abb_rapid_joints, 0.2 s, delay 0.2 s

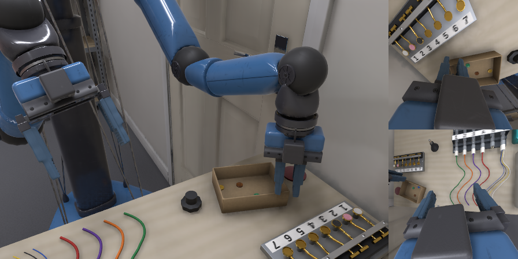R joints -12 20 130 0 -112 12, 557 -114 203, 59 13 -79, 4 -99 -13, 94. L joints -1 43 68 2 -104 -50, 688 197 68, 11 -4 -99, -78 -62 -6, 21. Torso joints 590. Camera 916 -186 443, -70 50 -52, 58 81 0
T_ROB_R: MoveAbsJ [-12.0,20.0,129.5,0.1,-112.1,11.9], vmax, fine, tool0;
T_ROB_R: g_MoveTo 94.0;
T_ROB_L: MoveAbsJ [-1.0,42.8,67.8,2.1,-104.5,-50.0], vmax, fine, tool0;
T_ROB_L: g_MoveTo 21.1;
Set_torso [589.8];

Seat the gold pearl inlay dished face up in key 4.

T_ROB_L: MoveAbsJ [-2.6,38.9,75.1,1.7,-109.7,-65.0], vmax, fine, tool0;
